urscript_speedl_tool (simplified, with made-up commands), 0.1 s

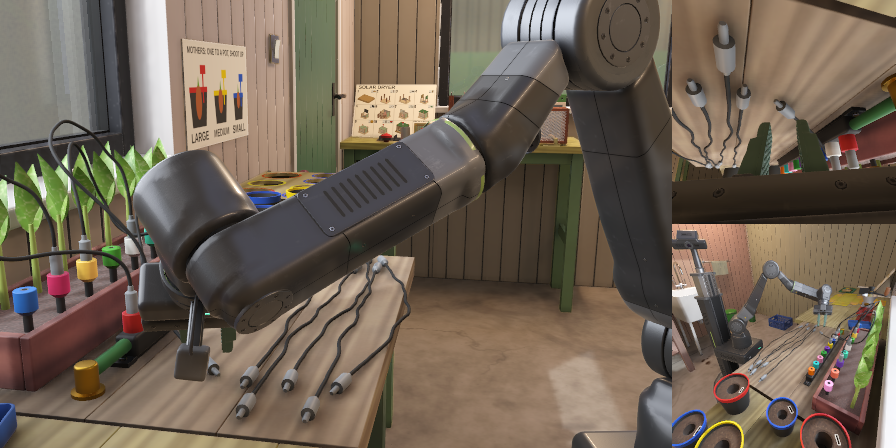R -130 265 637, -11 73 67, -99 -1 -16, 24. Base. Camera 314, 0 22 98, 100 0 0

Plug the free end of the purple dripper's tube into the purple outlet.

speedl(in_tool([-0.036, 0.004, 0.004, 0.50, 0.71, 0.74]), a=5)
rq_move(199)
set_base([0.000, 0.000, 0.00])
